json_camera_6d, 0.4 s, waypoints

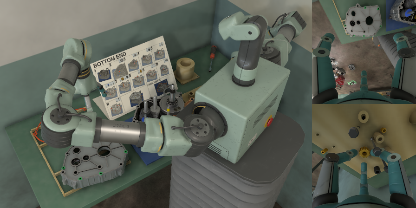R 388 -36 1825, -1 71 70, 64 -54 55, 37, tips 0 -27 146, 23 14 147, -23 13 146. L -244 7 1262, -1 71 70, 65 -53 55, 142, tips 0 82 147, 71 -41 147, -71 -41 147. Base. Camera 1295, 0 -71 -70
{"right": {"position": [0.388, -0.036, 1.825], "rotation": [-0.768, -0.452, 0.453, 0.640, -0.536, 0.550], "gripper": 0.037, "thumb": [0.000, -0.027, 0.146], "index": [0.023, 0.014, 0.147], "middle": [-0.023, 0.013, 0.146]}, "left": {"position": [-0.244, 0.007, 1.262], "rotation": [-0.764, -0.458, 0.455, 0.646, -0.535, 0.545], "gripper": 0.142, "thumb": [0.000, 0.082, 0.147], "index": [0.071, -0.041, 0.147], "middle": [-0.071, -0.041, 0.147]}, "base": [0.000, 0.000, 0.000]}

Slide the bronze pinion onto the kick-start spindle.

{"right": {"position": [0.388, -0.025, 1.837], "rotation": [-0.768, -0.453, 0.454, 0.641, -0.536, 0.550], "gripper": 0.033, "thumb": [0.000, -0.024, 0.146], "index": [0.019, 0.012, 0.147], "middle": [-0.020, 0.011, 0.146]}, "left": {"position": [-0.244, 0.007, 1.262], "rotation": [-0.764, -0.458, 0.455, 0.646, -0.536, 0.544], "gripper": 0.142, "thumb": [0.000, 0.082, 0.147], "index": [0.071, -0.041, 0.147], "middle": [-0.071, -0.041, 0.147]}, "base": [0.000, 0.000, 0.000]}
